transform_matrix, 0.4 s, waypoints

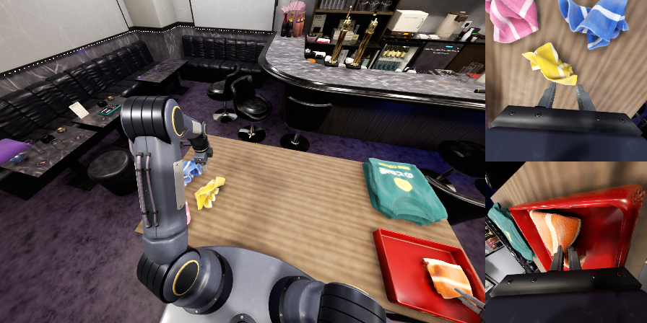R 254 -754 47, 69 18 -70, -73 16 -67, 8. L 491 319 193, 0 0 -100, 98 19 0, 40. Base. Camera 47 17 820, 63 16 -76, 25 -97 0
right matrix: 0.011 -0.728 0.686 0.254 -0.970 0.158 0.183 -0.754 -0.242 -0.667 -0.705 0.047; gripper: 0.008
left matrix: -0.188 0.982 -0.003 0.491 0.982 0.188 -0.003 0.319 -0.003 -0.004 -1.000 0.193; gripper: 0.040
base: 0.000 0.000 0.000

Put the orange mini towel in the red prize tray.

right matrix: 0.009 -0.728 0.685 0.254 -0.970 0.161 0.184 -0.755 -0.244 -0.666 -0.705 0.051; gripper: 0.032
left matrix: -0.188 0.982 -0.003 0.491 0.982 0.188 -0.005 0.319 -0.004 -0.004 -1.000 0.193
